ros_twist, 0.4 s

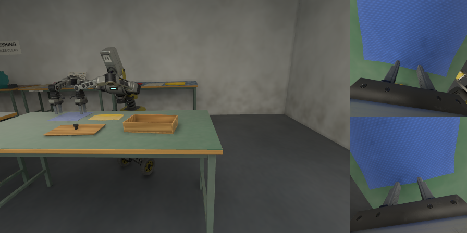R 540 -234 838, 0 0 -100, 90 45 0, 45. L 439 -33 838, 0 0 -100, -89 -45 0, 45. Base. Camera 1342 1469 1230, -81 -51 -28, -53 85 -3

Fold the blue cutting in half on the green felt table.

right_twist: {linear: {x: -0.001, y: 0.001, z: -0.059}, angular: {x: 0.00, y: 0.00, z: 0.00}}
right_gripper: {position: 0.045}
left_twist: {linear: {x: 0.000, y: 0.001, z: -0.059}, angular: {x: 0.00, y: 0.00, z: 0.00}}
left_gripper: {position: 0.045}
cmd_vel: {linear: {x: 0.000, y: 0.000}, angular: {z: 0.000}}
